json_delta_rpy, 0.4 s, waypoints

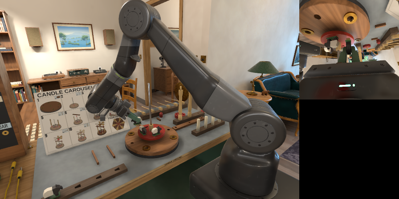R 529 125 985, -16 -72 -68, 97 -22 1, 13. Base. Camera -129 443 1319, 82 -49 -31, -53 -85 -4

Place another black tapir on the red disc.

{"arm": {"position": {"x": -11.8, "y": -48.3, "z": -5.7}, "rotation": {"roll": 0.3, "pitch": -0.4, "yaw": 13.1}, "grip": 0.00}, "base": {"forward": 0.1, "left": 0.0, "turn_left": 0.0}}
